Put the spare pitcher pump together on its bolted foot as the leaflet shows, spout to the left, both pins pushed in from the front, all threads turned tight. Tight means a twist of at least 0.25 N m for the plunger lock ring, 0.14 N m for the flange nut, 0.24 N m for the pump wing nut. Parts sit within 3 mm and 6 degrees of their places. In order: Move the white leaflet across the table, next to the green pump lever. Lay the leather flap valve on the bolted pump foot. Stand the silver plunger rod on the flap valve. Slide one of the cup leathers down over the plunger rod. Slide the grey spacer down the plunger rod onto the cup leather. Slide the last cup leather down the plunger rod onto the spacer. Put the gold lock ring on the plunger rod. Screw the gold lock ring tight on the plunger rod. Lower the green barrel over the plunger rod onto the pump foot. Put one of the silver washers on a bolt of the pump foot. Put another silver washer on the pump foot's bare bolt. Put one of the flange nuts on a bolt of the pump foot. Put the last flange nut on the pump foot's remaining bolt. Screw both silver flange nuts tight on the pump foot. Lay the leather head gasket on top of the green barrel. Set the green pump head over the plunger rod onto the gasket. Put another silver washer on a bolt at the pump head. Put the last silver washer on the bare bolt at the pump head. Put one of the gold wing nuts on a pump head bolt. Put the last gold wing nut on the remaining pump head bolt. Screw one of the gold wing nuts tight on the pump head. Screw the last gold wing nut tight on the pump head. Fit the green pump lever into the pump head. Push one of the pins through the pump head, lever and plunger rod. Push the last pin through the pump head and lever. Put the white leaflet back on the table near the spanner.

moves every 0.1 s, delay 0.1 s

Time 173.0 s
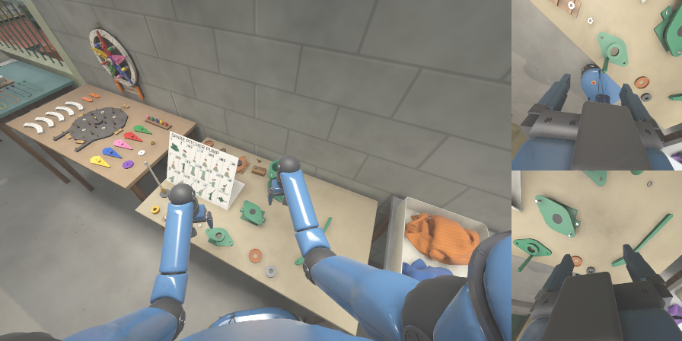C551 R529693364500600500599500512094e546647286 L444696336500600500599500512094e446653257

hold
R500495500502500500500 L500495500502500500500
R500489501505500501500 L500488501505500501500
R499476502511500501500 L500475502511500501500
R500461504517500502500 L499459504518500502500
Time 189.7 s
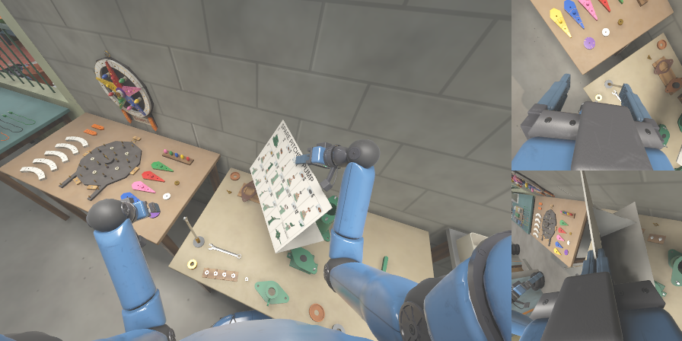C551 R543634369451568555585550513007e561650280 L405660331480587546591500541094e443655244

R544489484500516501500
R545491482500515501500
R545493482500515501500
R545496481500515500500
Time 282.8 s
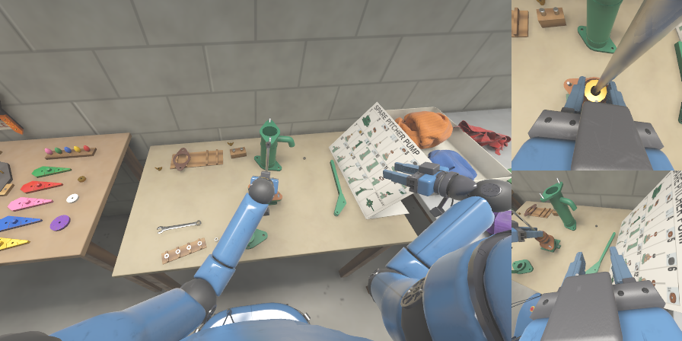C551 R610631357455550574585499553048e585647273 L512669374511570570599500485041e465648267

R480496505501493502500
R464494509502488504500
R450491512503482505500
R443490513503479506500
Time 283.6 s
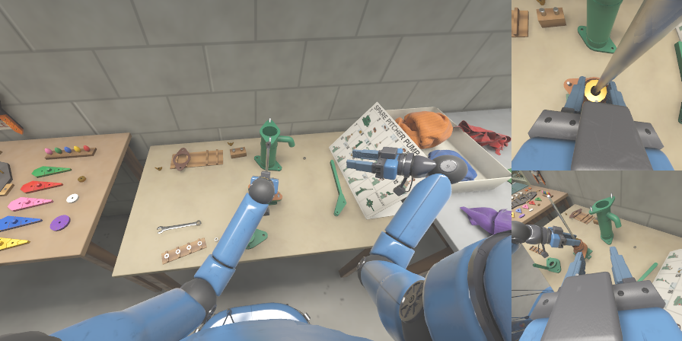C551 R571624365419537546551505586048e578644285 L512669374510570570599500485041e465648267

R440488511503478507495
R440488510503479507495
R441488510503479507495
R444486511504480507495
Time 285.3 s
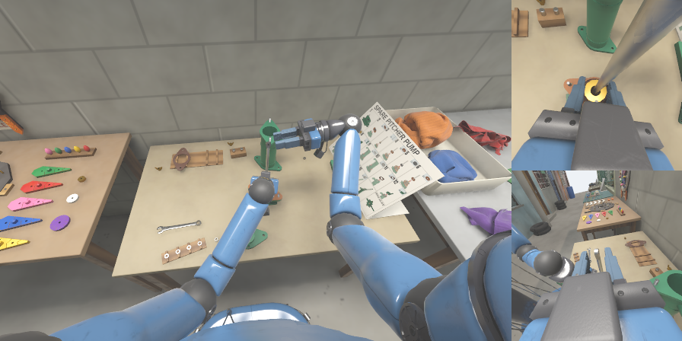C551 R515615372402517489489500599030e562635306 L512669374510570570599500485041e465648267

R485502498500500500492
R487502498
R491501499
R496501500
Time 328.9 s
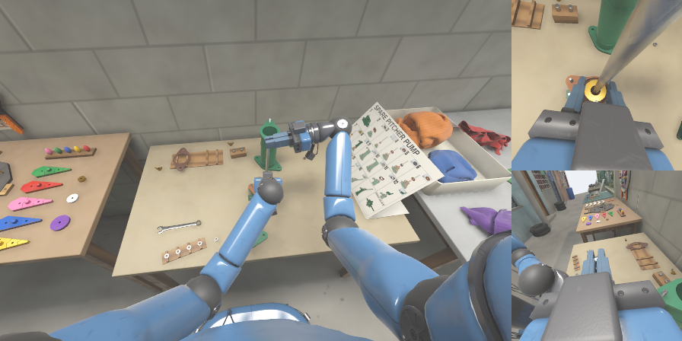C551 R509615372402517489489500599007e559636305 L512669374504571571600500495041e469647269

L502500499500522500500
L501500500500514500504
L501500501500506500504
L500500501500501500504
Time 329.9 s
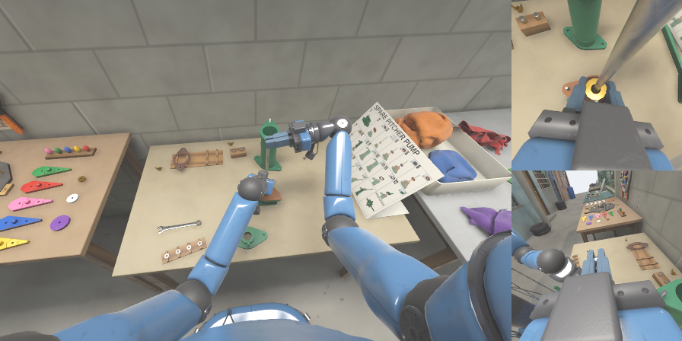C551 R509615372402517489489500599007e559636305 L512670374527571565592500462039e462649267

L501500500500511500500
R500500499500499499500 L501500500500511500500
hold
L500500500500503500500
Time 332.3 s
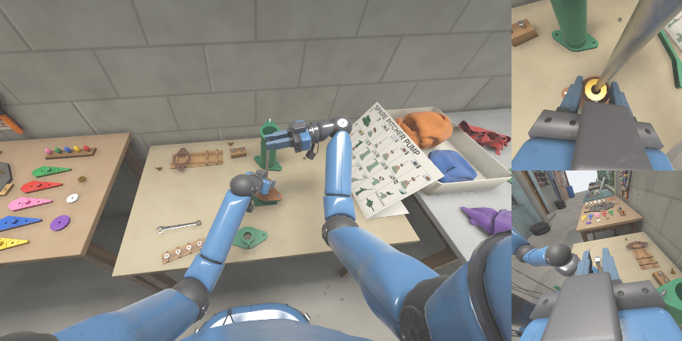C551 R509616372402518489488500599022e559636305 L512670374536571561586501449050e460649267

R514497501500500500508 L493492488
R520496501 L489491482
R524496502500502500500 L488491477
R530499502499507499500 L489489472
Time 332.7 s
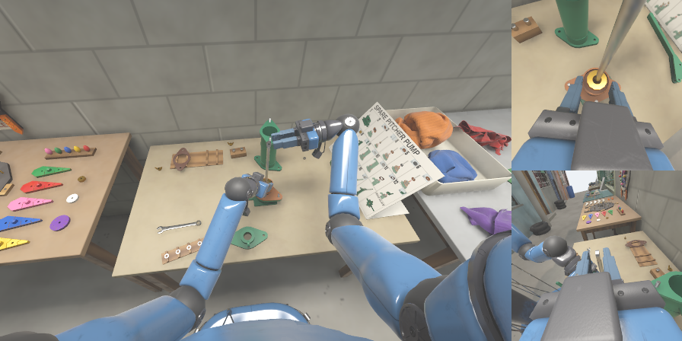C551 R516615372402518489489500599030e562635306 L509666368536570561586501449050e458651263

R538504501498513497500 L492487466
R544511494496520494500 L500482457
R548517487495525492500 L507477449
R551517483495527492500 L510476446
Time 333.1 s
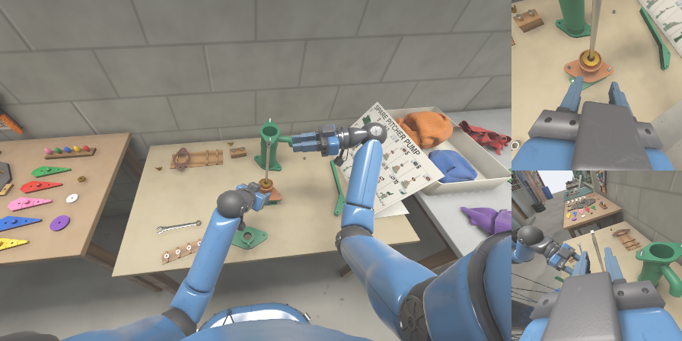C551 R536619370405526517519505598030e569642294 L507658348536570562586501449050e454654249

R553515483496527492500 L510477448
R552515483496527491500 L508481457
R550514482496527491500 L506485466
R548513481496526492500 L504489477
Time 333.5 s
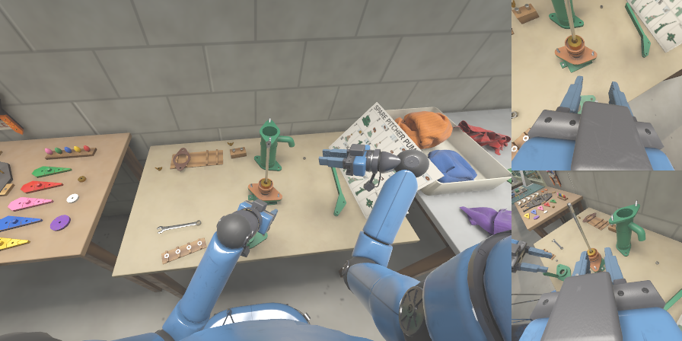C551 R560626363424540552558505581030e571649277 L511649328535570562586501449050e451655241

R545512481497525492500 L503494486
R537510484498521493500 L501497494
R528507487498516495500
R519505492498511496500 L500500500
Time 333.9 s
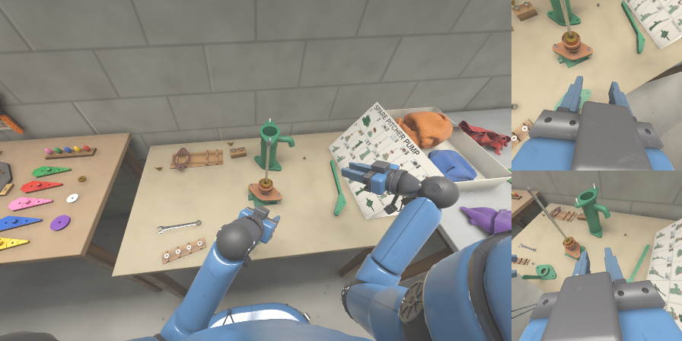C551 R575630356447547570580501560030e568652268 L511647325536570561586501449050e450655240

R512503495499507498500
R505501498500503499500
R501500499
hold
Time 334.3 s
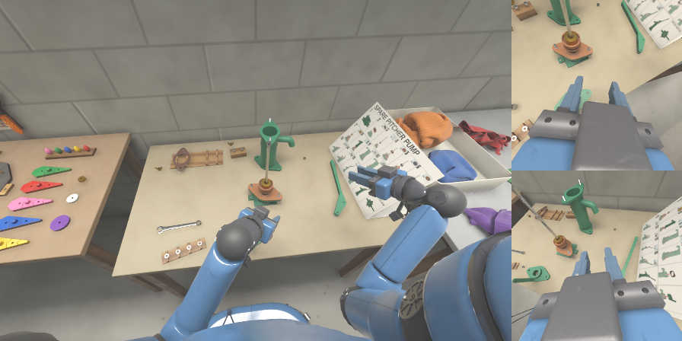C551 R580631354455550574585500553030e567653264 L512648324536570561586501449050e450655240

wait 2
B504500500
B512500500
B520500500
B526500499
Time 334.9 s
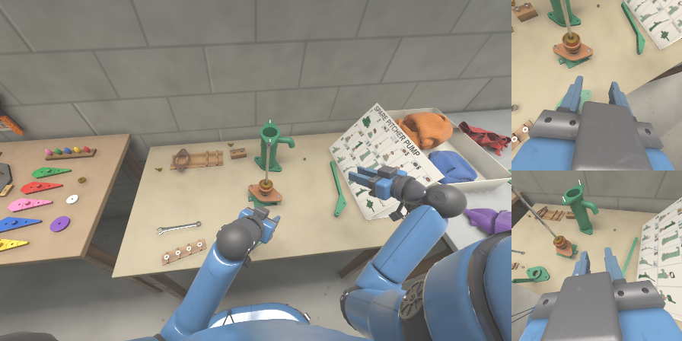C551 R580630354454549574585499553030e567653266 L511647325536570562586501449050e450656242

B531500499
B535500499
R500500500 B537500499
B536500500
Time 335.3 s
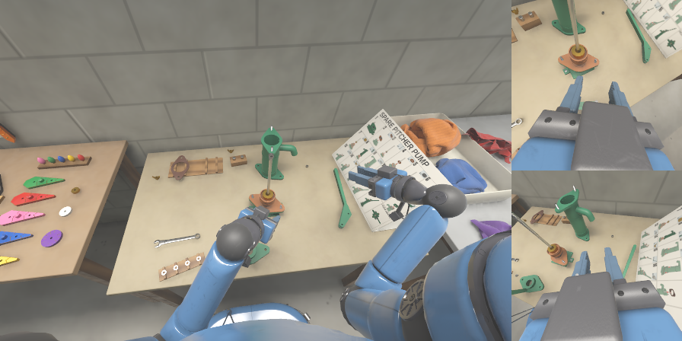C551 R580631354454550574585500553030e567653266 L512648324536570561586501449050e450655242

B533500500
B529500499
B523500499
B516500500
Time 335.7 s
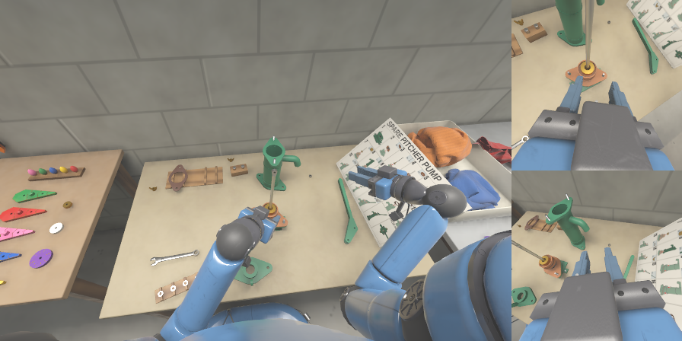C551 R580631353454550574585500553030e567653264 L512648324536571561586500449050e450655240

B508500500
hold
hold
hold
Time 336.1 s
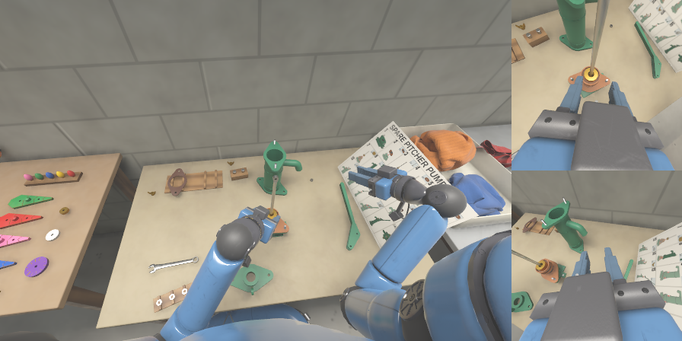C551 R580631353454550574585500553030e567653264 L512648324536571561586500449050e450655240

hold
hold
R500501501 L500501501
R500505500e500505500 L500505500e500505500
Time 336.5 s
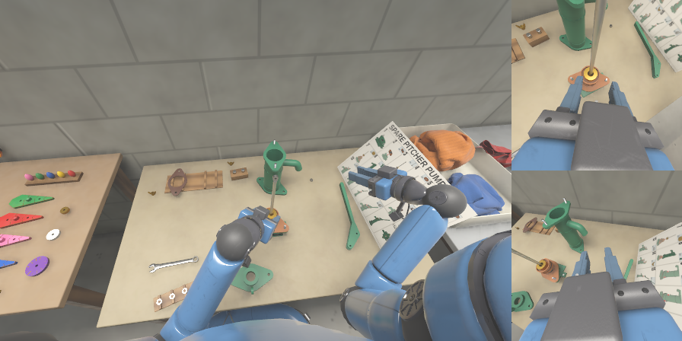C551 R580631354455550574585500553030e567653264 L512648324536571561586500449050e450655240

R500513499e500514500 L500513499e500514500
R500520499e500520499 L500520499e500520499
R500524500e498521498 L500524500e498521498
R500523501e498520498 L500524500e498520498
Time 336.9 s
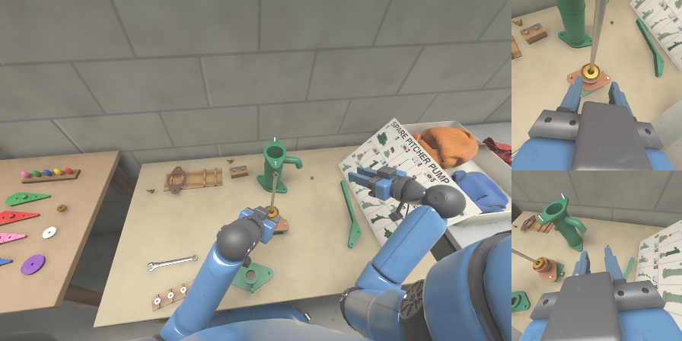C551 R580632354454550574585500553030e566655264 L512648324536570561586501449050e449657240

R500520500e499520499 L500521500e499520499
R500519499e500520500 L500519500e500520500
R500515499e502519502 L500515500e502520503
R500507500e503513504 L500507500e503514504
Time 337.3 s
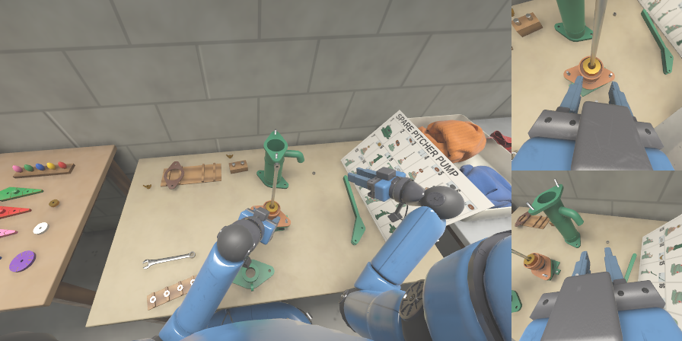C551 R580632354454550574585500553030e566654263 L512649325536570561586501449050e449655239

hold
hold
hold
hold
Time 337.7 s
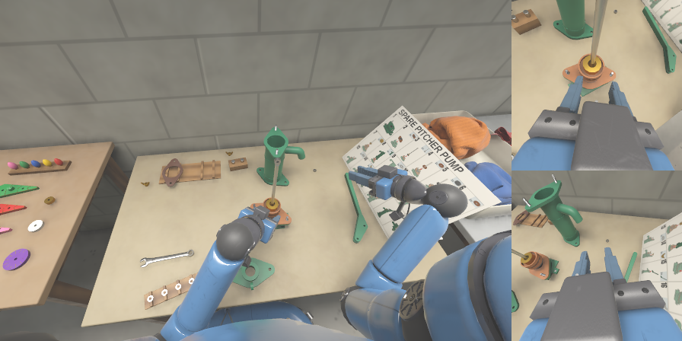C551 R580631354454550574585500553030e567653264 L512647324536570561586501449050e450655240

L494497505499499500500
L487493512497498500500
L478487521495497501500
L471481530493495501500
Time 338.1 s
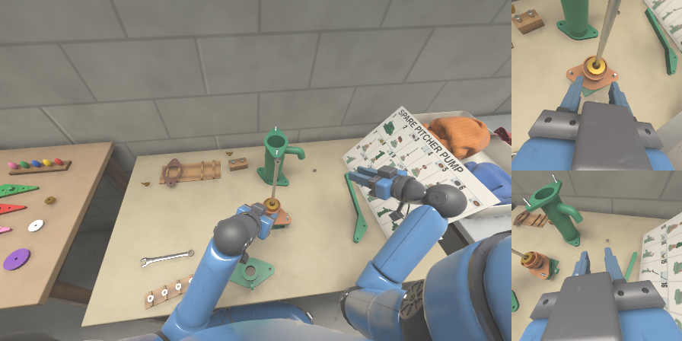C551 R580631354454550574585500553030e567653264 L508645328534572560587499451050e453655246

L470477538492494501500
L474476544493494501503
L484476549494493501500
L494477551495492500517
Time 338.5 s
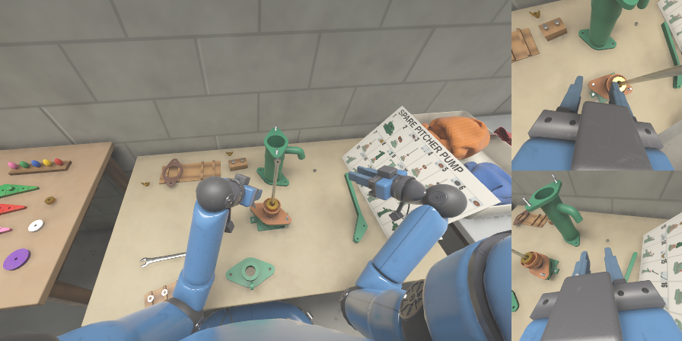C551 R580631354455550574585500553030e567653264 L495635346529579554591495459050e460648269

L503478552494492500500
L508479552493492500529
R500500500 L512480550492492501500
L515482546491492501512
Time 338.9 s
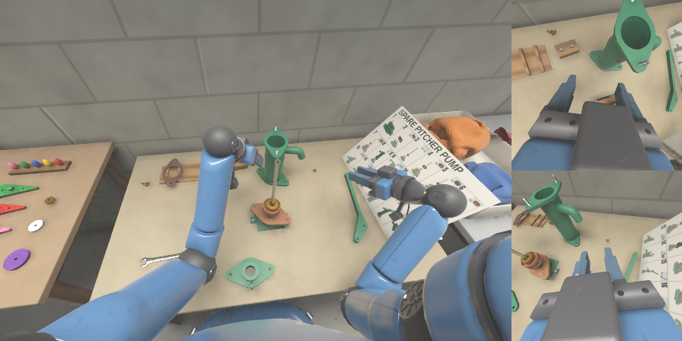C551 R580631354455550574585500553030e567653264 L497626369522585549595491471082e467633293

L519486539491492501500
L521489532490493502500
L522492524489495503500
L522494517488495503500
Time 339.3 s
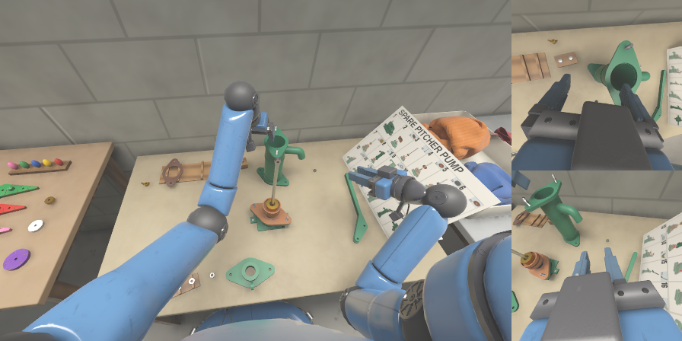C551 R580631354455550574585500553030e567653264 L505620386515592536598490483093e474613308

L523496510487495503500
L523497504487496504500
L520499499488497504500
L517500494488497504500
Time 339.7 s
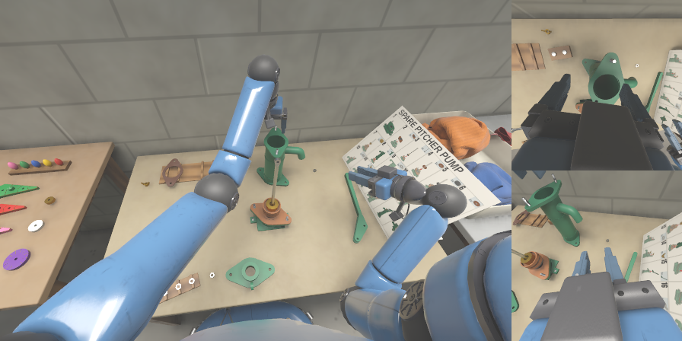C551 R580631354455550574585500553030e567653264 L513618390509598520599493491093e480598314

L513501491489497505500
L508503491492497504500
L504506492495498502500
L502507494496500502500
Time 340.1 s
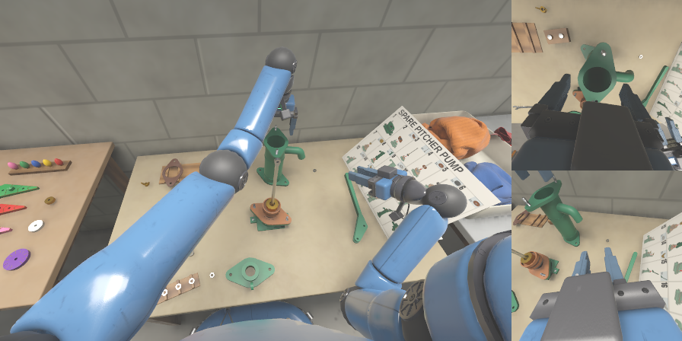C551 R580631354455550574585500553030e567653264 L519619387501600503600499497093e485584316

L500505497498500501500
hold
hold
hold
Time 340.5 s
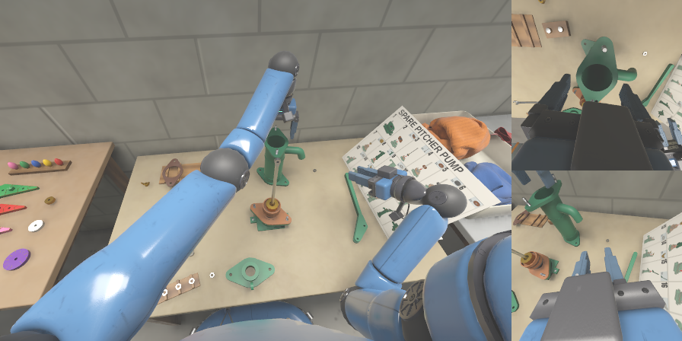C551 R580631354454550574585500553030e567653264 L519621386500600500600500498093e485584316

L500500500
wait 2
L501506500
L501513500
L500518500500501500500
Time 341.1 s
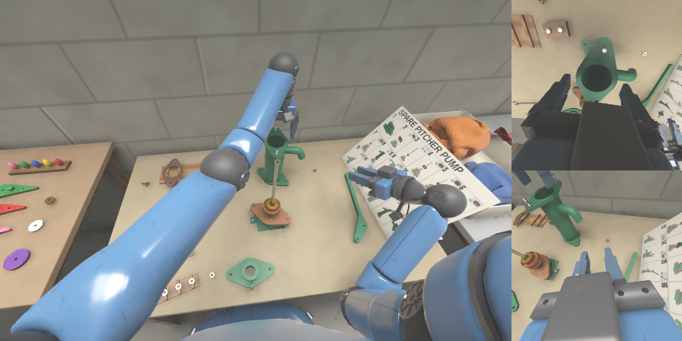C551 R580631354454550574585500553030e567653264 L519622386500600500600500498093e485584316

L500518501
L500515500
L500510500
L500505500
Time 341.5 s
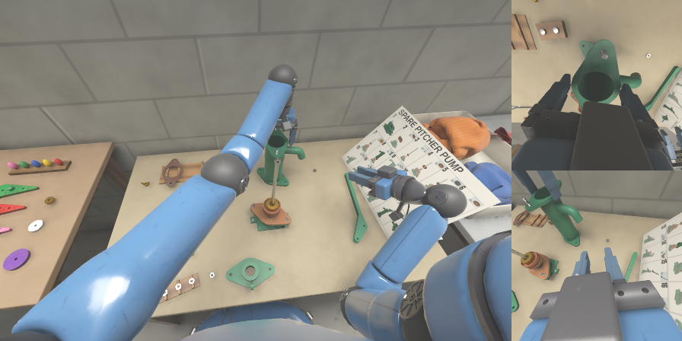C551 R580631354454550574585500553030e567653264 L519630386500600500600500497093e485588315

hold
hold
L500499500500500500460
L500499500500500500460
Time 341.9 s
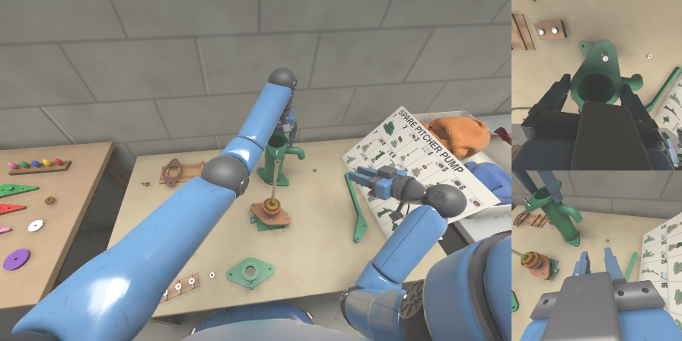C551 R580631354454550574585500553030e567653264 L519631386500600500600500497093e485588315

L500499500500500500460
hold
hold
L500500499500500500460
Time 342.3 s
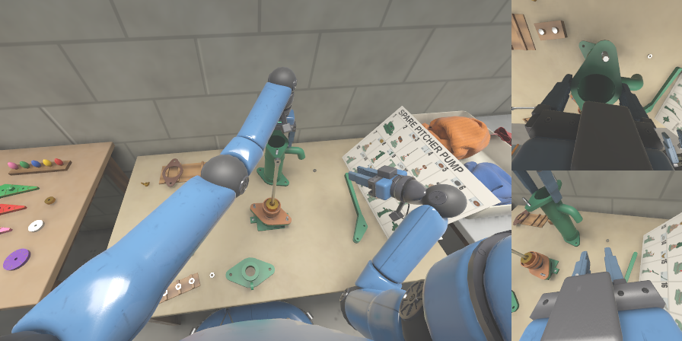C551 R580631354454550574585500553030e567653264 L519631386500600500600500497088e485588315

L500500499500500500490
L500500499500500500490
L500500499500500500490
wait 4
L500499499500497500500
L500499499500494500500
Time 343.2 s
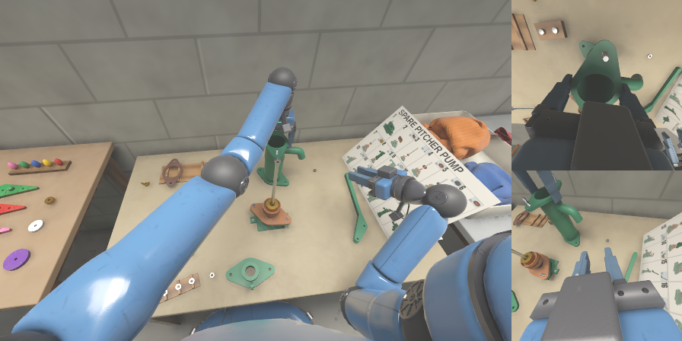C551 R580631354454550574585500553030e567653264 L519631386500600500600500498088e485588315

L500497500500490500500
L500496500500485500500
L500494501500480500500
L499493501500476500500
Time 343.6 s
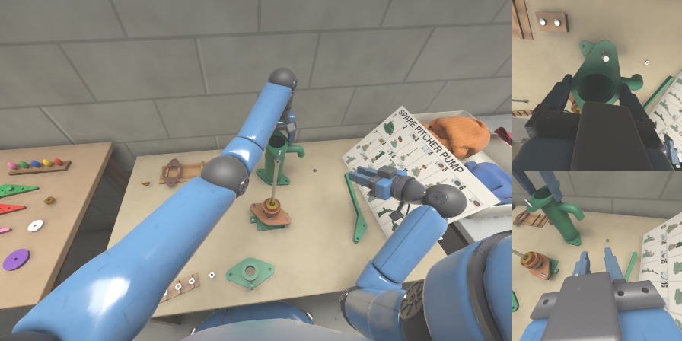C551 R580631354454550574585500553030e567653264 L519631385500600500599500514088e485588315

L498493500501475500500
L498493500501474500500
L499493500500474500500
L500493499500474500500
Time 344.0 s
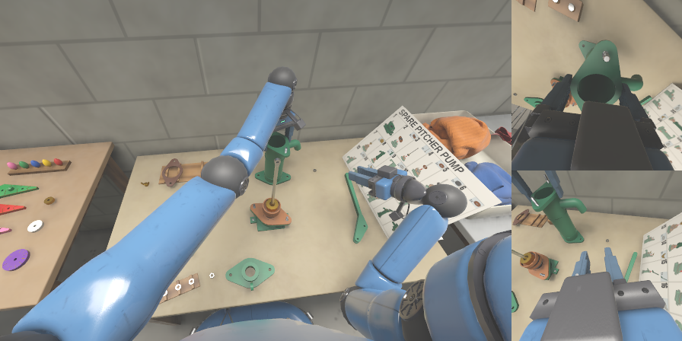C551 R580631353454550574585500553030e567653264 L519631385500600500586500550088e485588315

L499493499500475501500
L499493499501475501500
L499493499500475500500
L499493499500475500500
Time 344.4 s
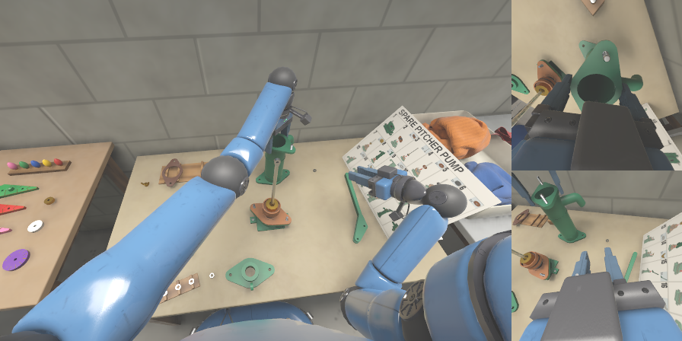C551 R580631353454550574585500553030e567653264 L519631386500600500557500582088e485588315

L499493499500475500500
L499493498500475500500
L499493498500475500500
L500493498500475500500
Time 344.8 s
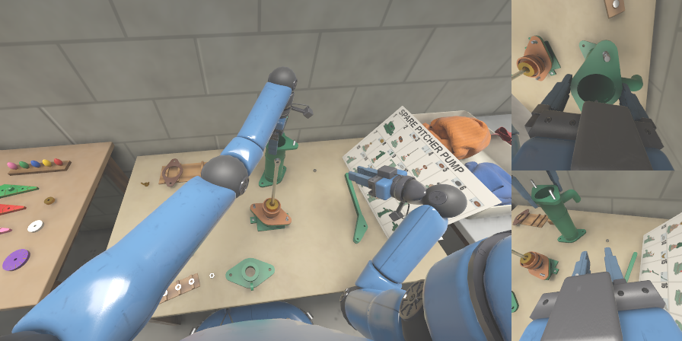C551 R580631353454550574585500553030e567653263 L519631386500600500526500597088e485588315

L500493498500475500500
L500493498500476500500
L500495498500478500500
L500496498500481500500
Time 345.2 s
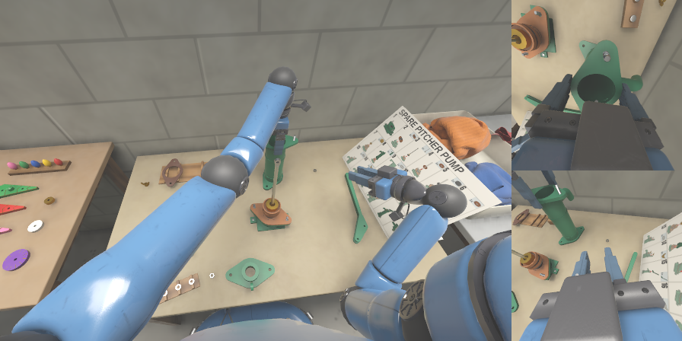C551 R580631353454550574585500553030e567653263 L519631386500600500484500599088e485588315

L500497498500485500500
L500498499500488500500
L500499499500491500500
L499500499500493500500
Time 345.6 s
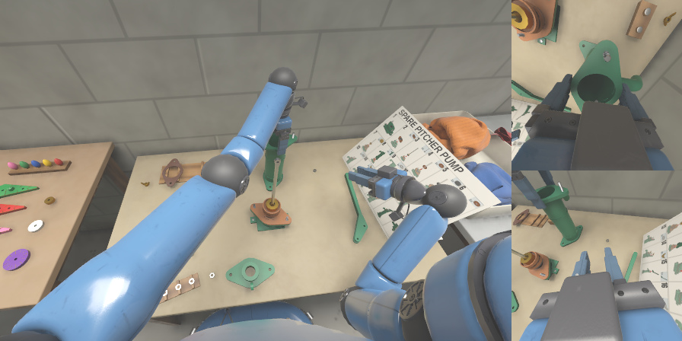C551 R580631354454550574585500553030e567653264 L519631386500600500467500594088e485587315

hold
L499500498500498500500
hold
hold
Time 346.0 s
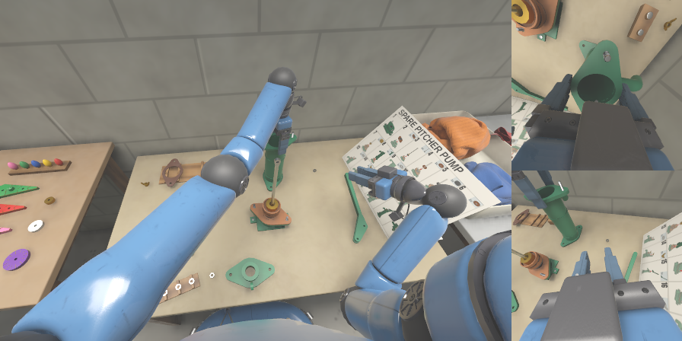C551 R580631353454550574585500553030e567653264 L519631386500600500463500593088e485588315

L500500499500500500510
hold
hold
hold
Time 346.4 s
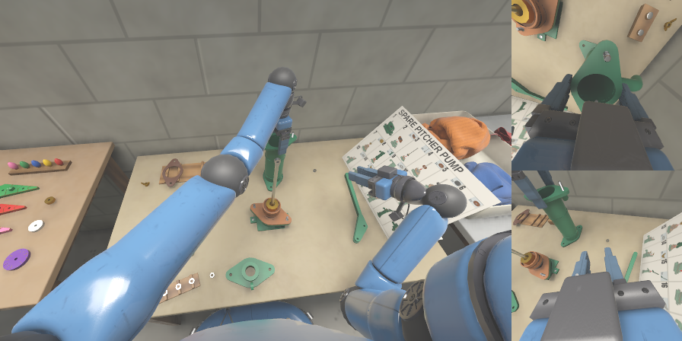C551 R580631354454550574585500553030e567653264 L519631386500600500463500593088e485587315

hold
hold
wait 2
R493500503502501500500 L500492499
R483501508504503501500 L500483499
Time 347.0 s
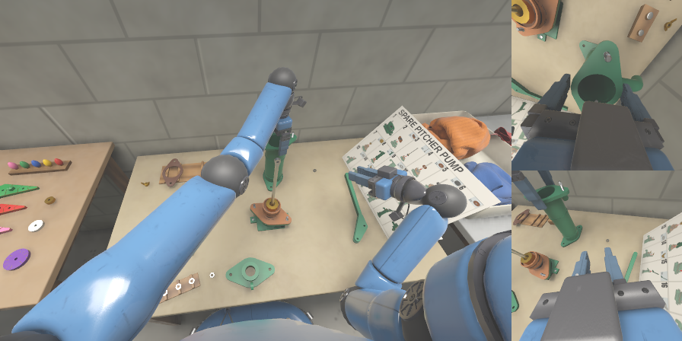C551 R580631354455549574585499552030e566654263 L519631386500600500463500593094e485587315

R469502514508505503500 L499476500
R457503518511506504540 L499474500501501500500
R450503520513506505540 L498475505504506500500
R447503520515506507540 L496477510509512501500
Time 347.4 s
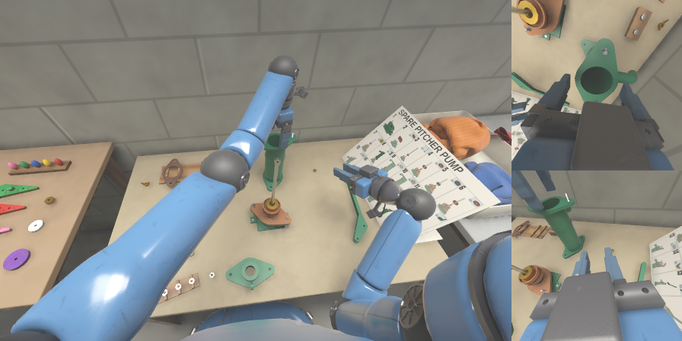C551 R564632361459537583589497546030e555655252 L519620386500600502465498594094e486583316

R446503519516505508540 L491482512513518503500
R446503516516504508540 L488487511515523505500
R448503512516504508538 L484490509516525506500
R452503508514504508500 L479493505515526507500
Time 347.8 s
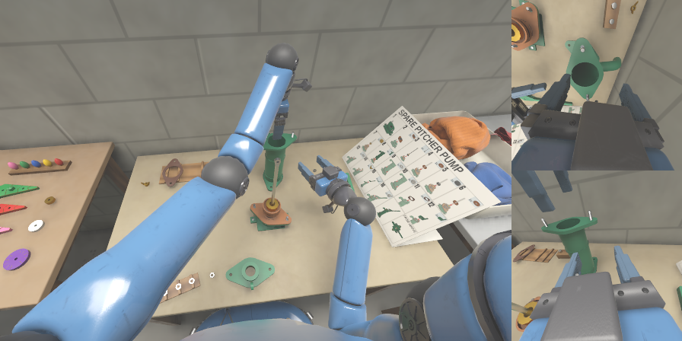C551 R540634369462512592592498538070e553655240 L515613391499597522495478597094e484594314

R460502509511503506500 L474496501513526509500
R470500513508502504500 L472498498511526510500
R481499513 L469501495510527511500
R491499511 L467504493509527511500
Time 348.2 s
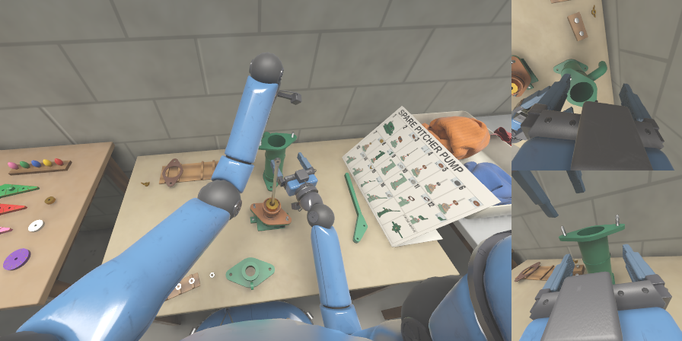C551 R526634373466496594594500534094e555655241 L505611392499592540532462587094e480606310

R497499506 L465505490508527512500
R499499501501500500500 L464506488508527512500
L463506487507528511500
L463506487507528510500
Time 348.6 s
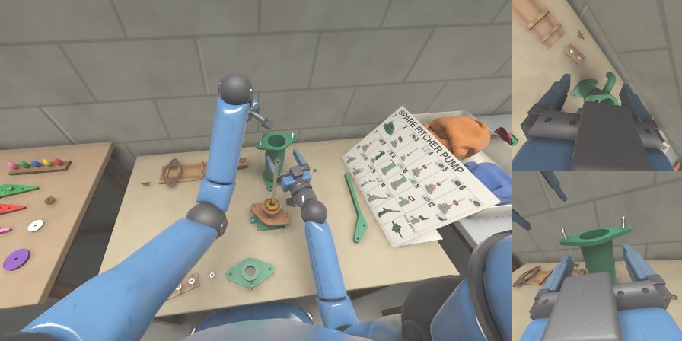C551 R523634376466495594594500534094e554655244 L489613387503585552571461559094e470621304

L464506486508528509500
L464507485508528509500
L466507485508528508500
L468507485508528508500
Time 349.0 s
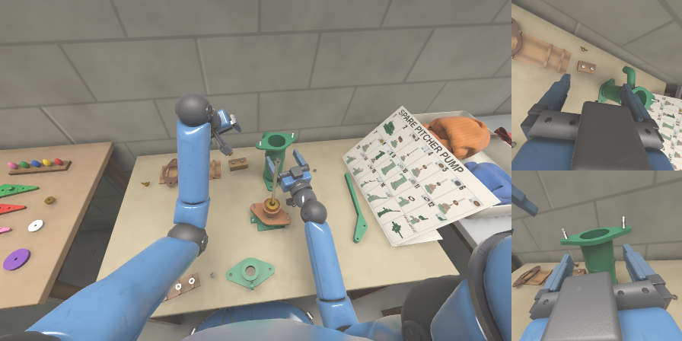C551 R523634376466494594594500534094e555655244 L471616380517579559595470512094e453634295

L469509486510528508500
L470510487511528508500
L472510487511526507500
L474509488512524507500
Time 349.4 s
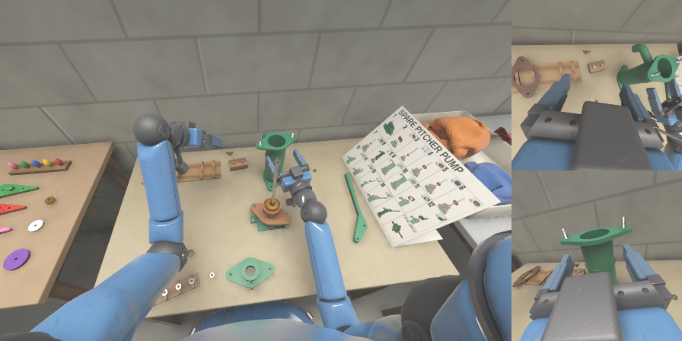C551 R523634376466494594594500534094e555655244 L457620374534572560593483467094e441640287

L478507490511520505500
L483505492510515503500
L488504494507510503500
L492502496504506502500
